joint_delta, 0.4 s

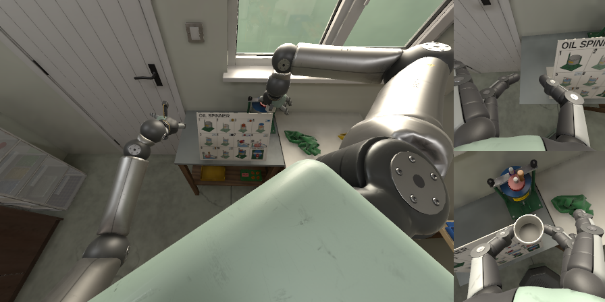R joints 108 79 -114 117 -84 -36 -89, 485 -540 360, 35 -47 -81, -80 -59 0, 42, tips 0 -32 144, 23 79 145, 0 29 146, -23 78 145. L joints 32 2 -39 91 -23 -62 117, 670 -106 321, 67 -38 -64, -60 -79 -15, 33, tips 0 26 145, 23 -101 130, 0 -24 147, -23 -103 129. Torso joints 851. Base. Camera 112 -41 845, 46 -30 -84, -54 -84 0

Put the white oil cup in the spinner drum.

R494500502470526502461485t500508498i500501499m500488497r500500500 L501500500499500500500499t500500500i500498498m500499500r500500499 B500500500
